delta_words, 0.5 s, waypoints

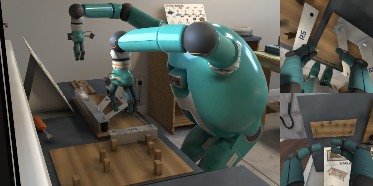R -300 371 1712, 0 100 0, 36 0 -93, 20, tips 0 -19 129, 12 18 130, -12 18 130. L -56 422 1147, 2 100 -1, -73 2 68, 49, tips 0 33 145, 12 -32 147, -12 -32 146. Base. Camera 504, 0 30 95, 100 -1 0

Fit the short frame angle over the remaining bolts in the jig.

R down 1 tipaway 0 close 1t500500500i500500500m500500500 L right 26 down 19 near 75 cw 25 open 1t500500500i500500500m500500500 B500500500
